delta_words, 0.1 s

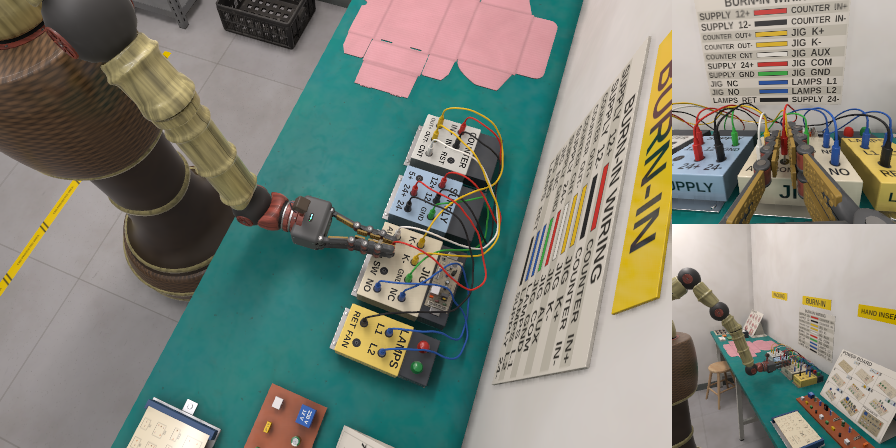R 59 801 294, 95 3 -31, -31 -2 -95, 10. Base. Camera 895, -4 92 39, 100 5 0

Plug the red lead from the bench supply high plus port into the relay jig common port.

R down 3 tipaway 0 close 10 B500500500
